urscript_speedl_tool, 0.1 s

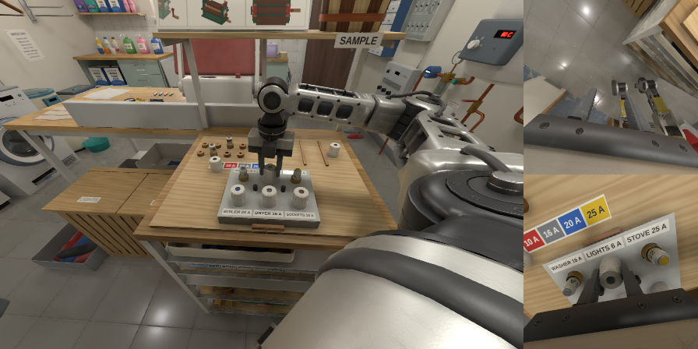R 24 326 385, 0 100 0, 98 0 -20, 36. L -354 261 40, 0 100 0, 93 0 37, 50. Base. Head -40 41. Camera 404, 0 66 75, 100 0 0

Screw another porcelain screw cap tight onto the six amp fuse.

speedl(in_tool([0.000, 0.000, 0.000, 0.00, 0.01, 2.23]), a=5) # right
rq_move(183) # right
speedl(in_tool([0.000, 0.000, 0.000, 0.00, 0.00, 0.00]), a=5) # left
rq_move(138) # left
set_base([0.000, 0.000, 0.00])
set_head([0.00, 0.00])
